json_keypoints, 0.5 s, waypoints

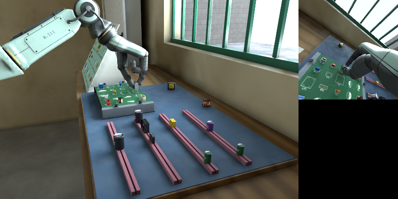R 645 203 84, 8 1 -100, 100 1 8, 1, tips 20 41 148, 22 69 150, 8 53 78, -14 51 69. Base. Camera 551 -527 291, 18 92 -35, 98 -19 -2
{"arm": {"points": [635.5, 201.3, 204.1, 634.3, 202.5, 83.6, 655.1, 202.8, 85.2], "thumb": [19.9, 40.9, 148.4], "index": [22.1, 68.7, 149.9], "middle": [8.3, 52.9, 78.4], "ring": [-14.1, 51.4, 69.4]}, "base": [0.0, 0.0, 0.000]}

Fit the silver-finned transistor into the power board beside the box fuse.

{"arm": {"points": [635.4, 201.0, 201.0, 634.7, 201.9, 80.6, 654.6, 202.3, 82.1], "thumb": [19.6, 45.2, 146.9], "index": [22.9, 63.2, 148.2], "middle": [8.3, 53.0, 78.3]}, "base": [0.1, 0.0, 0.000]}
